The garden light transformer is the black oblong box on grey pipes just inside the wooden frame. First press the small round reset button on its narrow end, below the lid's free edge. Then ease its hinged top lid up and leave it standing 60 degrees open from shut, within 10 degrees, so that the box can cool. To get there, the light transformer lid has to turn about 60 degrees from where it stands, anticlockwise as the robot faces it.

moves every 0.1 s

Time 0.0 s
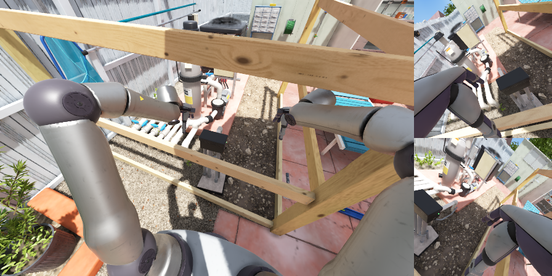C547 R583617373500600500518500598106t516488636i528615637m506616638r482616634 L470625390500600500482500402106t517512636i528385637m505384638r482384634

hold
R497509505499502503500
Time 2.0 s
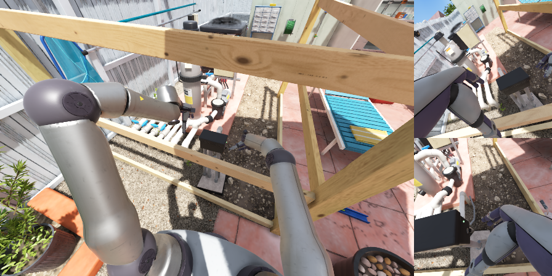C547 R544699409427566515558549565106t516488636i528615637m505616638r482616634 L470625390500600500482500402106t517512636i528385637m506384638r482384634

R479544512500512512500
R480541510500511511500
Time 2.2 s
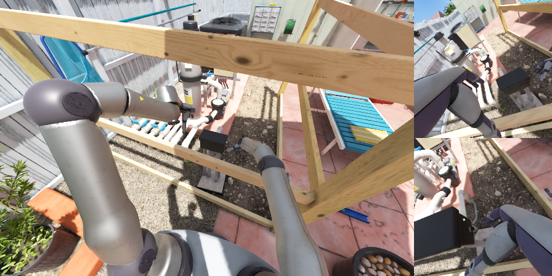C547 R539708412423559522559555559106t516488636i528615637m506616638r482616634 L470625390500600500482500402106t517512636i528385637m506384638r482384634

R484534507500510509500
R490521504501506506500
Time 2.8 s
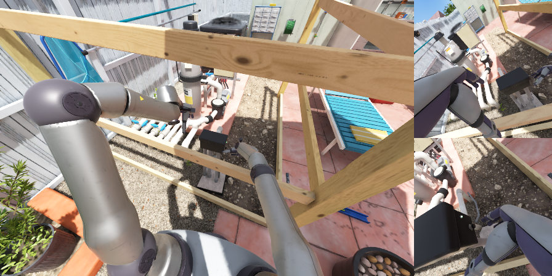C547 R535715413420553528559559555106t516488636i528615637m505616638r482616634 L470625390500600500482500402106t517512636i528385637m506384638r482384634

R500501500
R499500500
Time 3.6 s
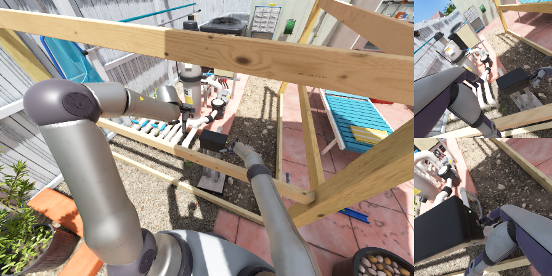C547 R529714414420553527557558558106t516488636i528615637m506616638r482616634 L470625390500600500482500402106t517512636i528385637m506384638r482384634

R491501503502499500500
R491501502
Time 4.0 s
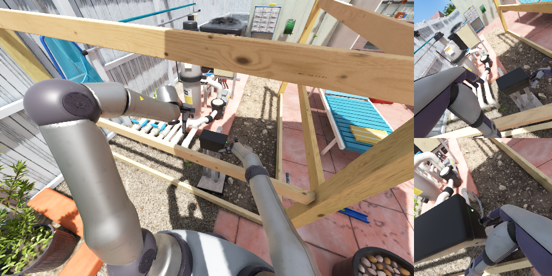C547 R527714415420553528558557559106t516488636i529616637m505616638r482616634 L470625390500600500482500402106t517512636i528385637m506384638r482384634

Ri500498501 L500500500
hold
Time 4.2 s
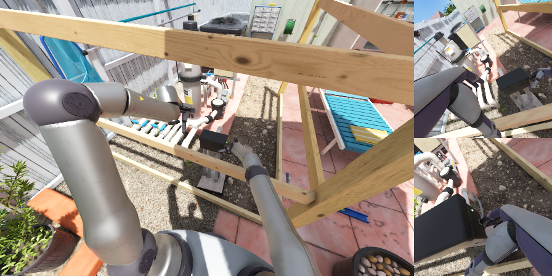C547 R527715415420553528558556559106t516488636i529616637m506616638r482616634 L470625390500600500482500402106t517512636i528385637m506384638r482384634

R497499500i500497501
R502498499499499501500
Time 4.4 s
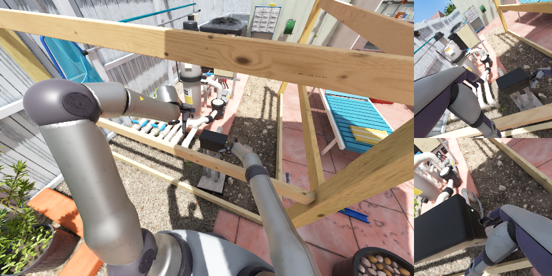C547 R527714415420553528558557558106t516488636i529616637m505616638r482616634 L470625390500600500482500402106t517512636i528385637m505384638r482384634

R506497497498499501500
R507492496498498502500i500497501
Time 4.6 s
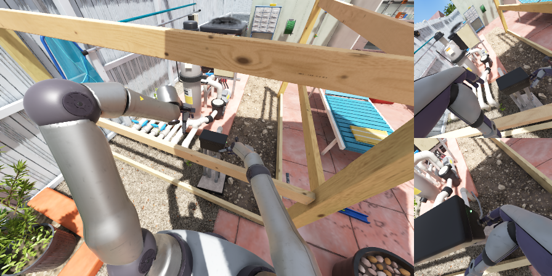C547 R529714414420553526557558558106t516488636i528615637m506616638r482616634 L470625390500600500482500402106t517512636i528385637m505384638r482384634

R506487497499498504500 L500500500
R501482499500497506500
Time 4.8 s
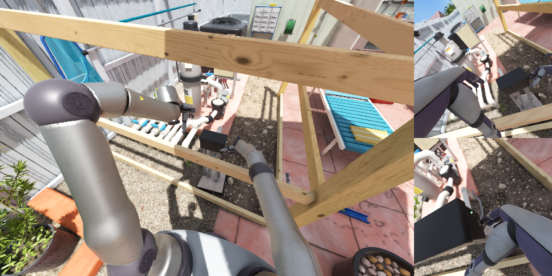C547 R529710414417551525555560558106t516488636i528613638m505616638r482616634 L470625390500600500482500402106t517512636i528385637m506384638r482384634

R496480500500495508500i500501500
R494480501501495508500
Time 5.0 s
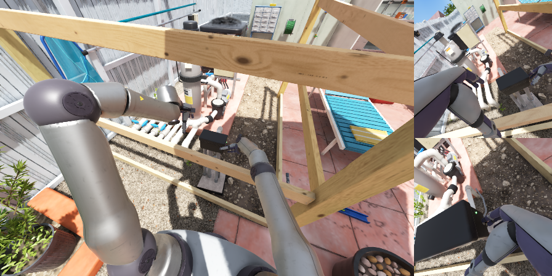C547 R528705414414545522549563560106t516488636i528614638m505616638r482616634 L470625390500600500482500402106t517512636i528385637m506384638r482384634

R495484500502495507500
R497486500502496505500
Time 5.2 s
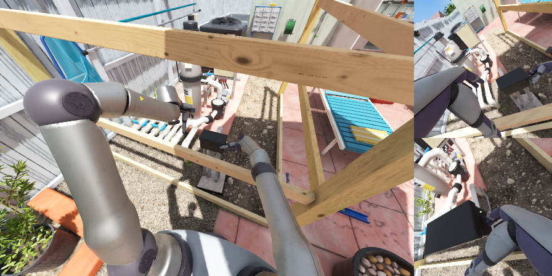C547 R527702414411541520543565563106t516488636i528615637m506616638r482616634 L470625390500600500482500402106t517512636i528385637m505384638r482384634

R499488499501498503500
R500487500500499502500
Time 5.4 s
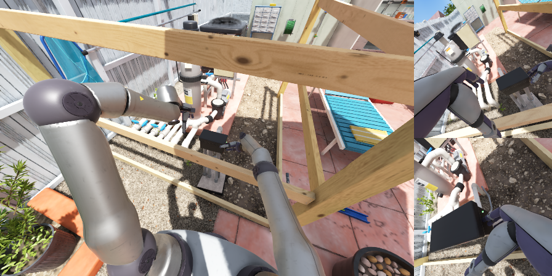C547 R527700413410540519542565563106t516488636i528615637m506616638r482616634 L470625390500600500482500402106t517512636i528385637m505384638r482384634

R499485501
R497482501
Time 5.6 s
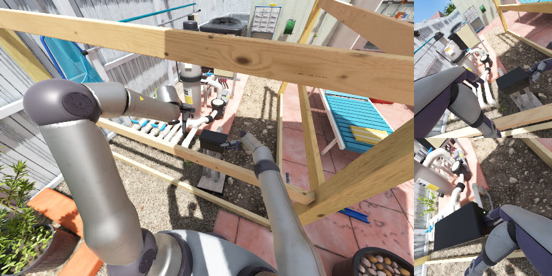C547 R531694415410539520542566562106t516488636i528616637m506616638r482616634 L474623393500600500480500402106t517512636i528385637m505384638r482384634

R495479502500499500500
R494477503
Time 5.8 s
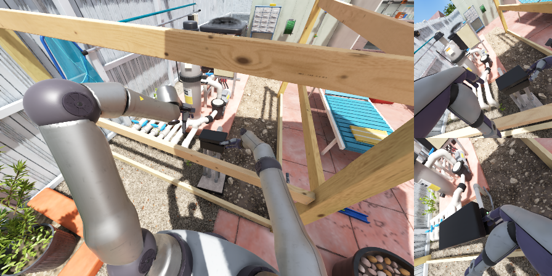C547 R526692414410539518541566563106t516488636i528616637m505616638r482616634 L470625390500600500482500402106t517512636i528385637m505384638r482384634

R492473503
R491469503
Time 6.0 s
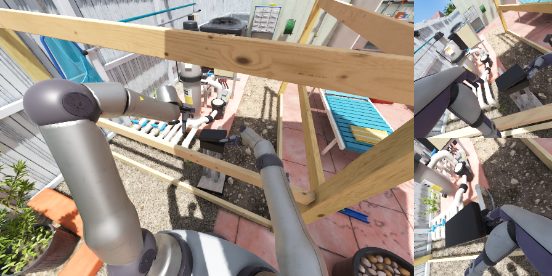C547 R524685414410539518541566563106t516488636i528616637m505616638r482616634 L470625390500600500482500402106t517512636i528385637m506384638r482384634

R489466504500499499500i500498501
R486463505501499499500
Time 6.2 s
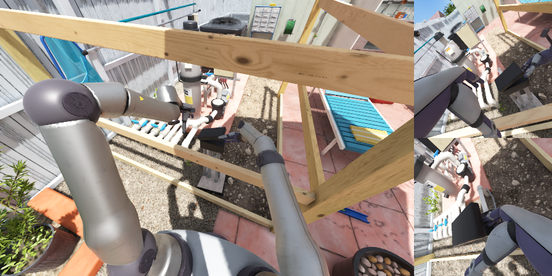C547 R521677415410540518541565564106t516488636i528615637m506616638r482616634 L470625390500600500482500402106t517512636i528385637m505384638r482384634

R483464505502499500500
R480465507503499500500
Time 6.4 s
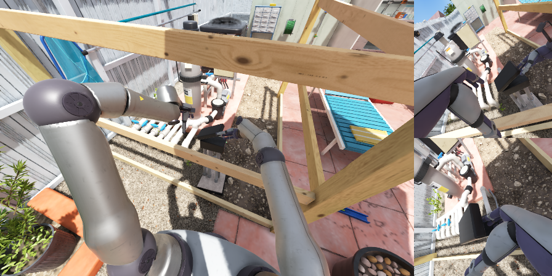C547 R517669417410539518541564565106t516488636i528615637m506616638r482616634 L470625390500600500482500402106t517512636i528385637m506384638r482384634

R478469508503499500500
R477473508504499500500
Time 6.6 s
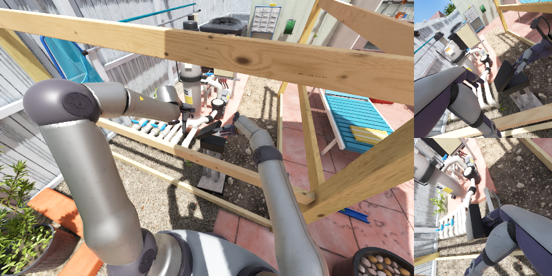C547 R512662418410539518540563567106t517488636i528614637m505616638r482616634 L470625390500600500482500402106t517512636i528385637m505384638r482384634

R478477507504499500500
R480482506503500501500
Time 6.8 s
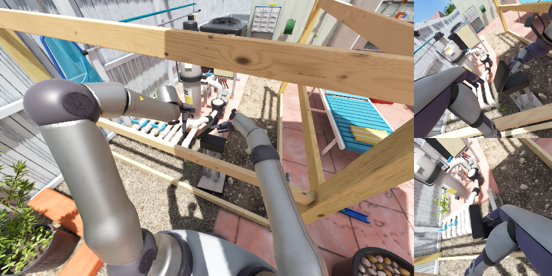C547 R509659419410539519540561568106t516488636i528614637m505616638r482616634 L470625390500600500482500402106t517512636i528385637m505384638r482384634

R484487506503500501500
R488492504
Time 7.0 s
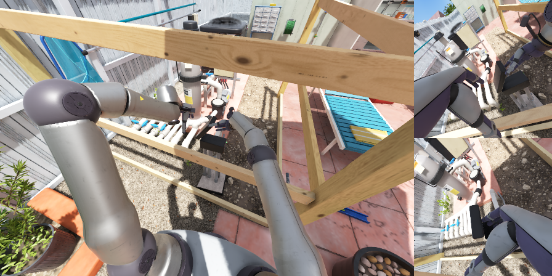C547 R504655421409537519540560570106t517488636i528614637m506616638r482616634 L470625390500600500482500402106t517512636i528385637m506384638r482384634

R492495503502500500500
hold
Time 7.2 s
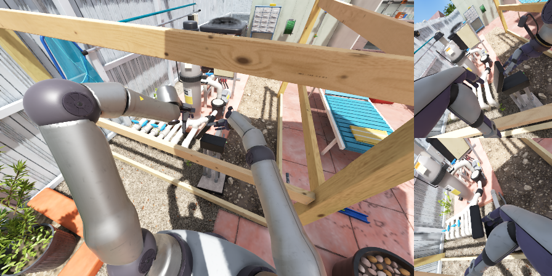C547 R503654421409537520540559570106t516488636i528614638m506616638r482616634 L470625390500600500482500402106t517512636i528385637m505384638r482384634

hold
Ri500501500
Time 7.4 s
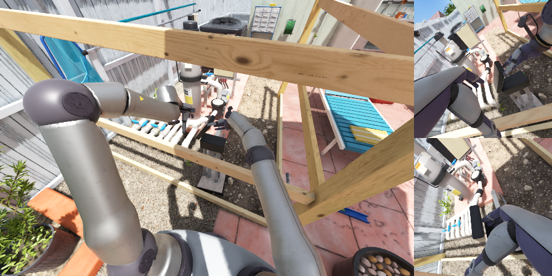C547 R503654421409537520540559570106t516488636i528614638m506616638r482616634 L470625390500600500482500402106t517512636i528385637m505384638r482384634

R504501498
R511503496
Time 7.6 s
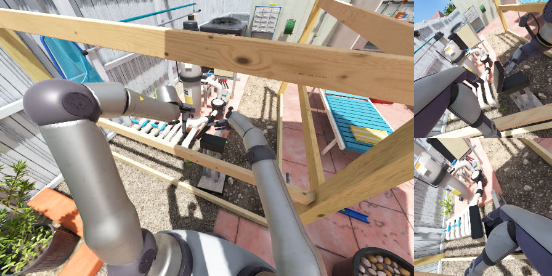C547 R504654421409537520540559570106t516488636i528615637m506616638r482616634 L470625390500600500482500402106t517512636i528385637m505384638r482384634

R525505491
R536506487
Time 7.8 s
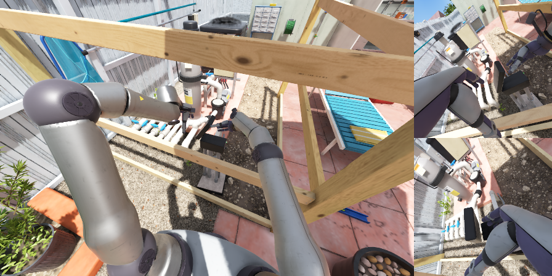C547 R511656418409537520540559570106t516488636i528615637m506616638r482616634 L470625390500600500482500402106t517512636i528385637m506384638r482384634

R540504485
R538504485
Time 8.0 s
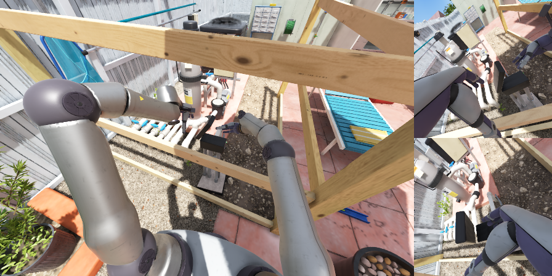C547 R519657415409537520540559570106t516488636i528615637m506616638r482616634 L470625390500600500482500402106t517512636i528385637m505384638r482384634

R536503486
R533503487
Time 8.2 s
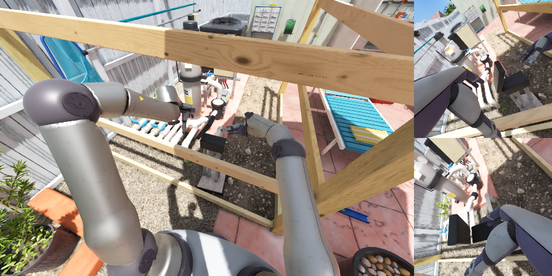C547 R525657413409537520540559570106t516488636i528615637m505616638r482616634 L470625390500600500482500402106t517512636i528385637m506384638r482384634

R524502491
R516502494
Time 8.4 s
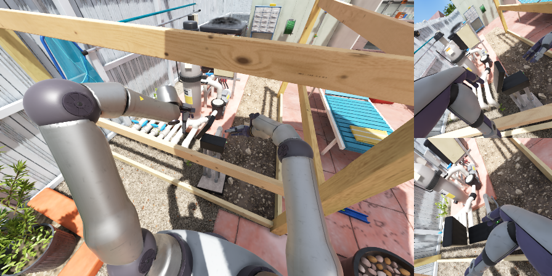C547 R532658411409537520540559570106t516488636i528615637m505616638r482616634 L470625390500600500482500402106t517512636i528385637m505384638r482384634

R507501497
R503500499
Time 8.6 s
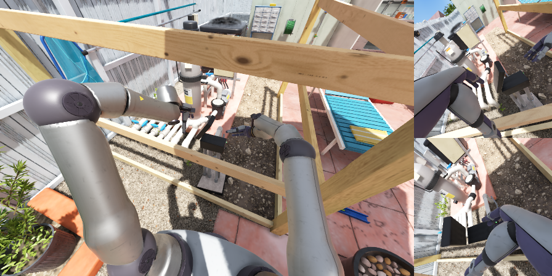C547 R533658410409537520540559570106t516488636i528615637m505616638r482616634 L470625390500600500482500402106t517512636i528385637m505384638r482384634

hold
hold
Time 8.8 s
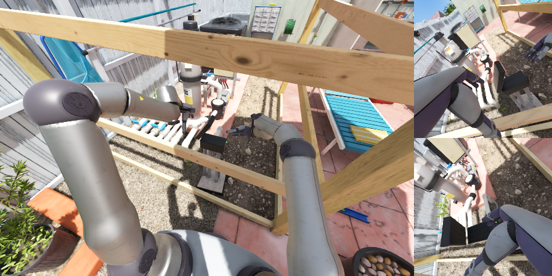C547 R533658410409537520540559570106t516488636i528615637m505616638r482616634 L470625390500600500482500402106t517512636i528385637m505384638r482384634

hold
hold
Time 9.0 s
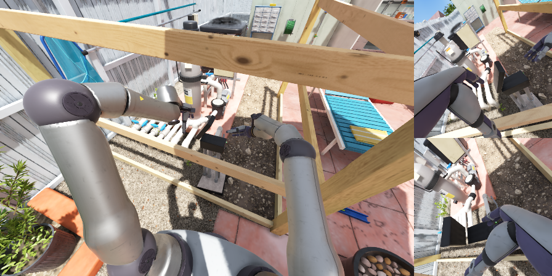C547 R533658410409537520540559570106t516488636i528615637m506616638r482616634 L470625390500600500482500402106t517512636i528385637m505384638r482384634

hold
hold
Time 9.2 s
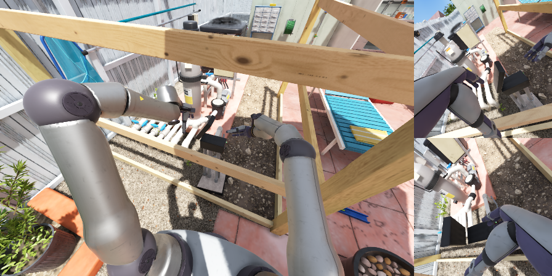C547 R533658410409537520540559570106t516488636i528615637m505616638r482616634 L470625390500600500482500402106t517512636i528385637m505384638r482384634

hold
hold
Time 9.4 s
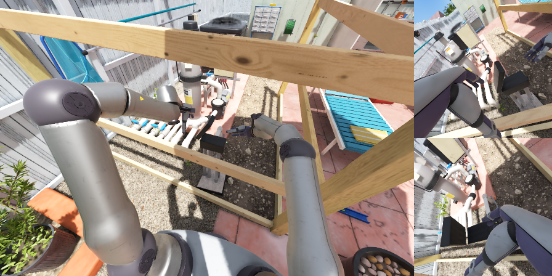C547 R533658410409537520540559570106t516488636i528615637m506616638r482616634 L470625390500600500482500402106t517512636i528385637m505384638r482384634

done
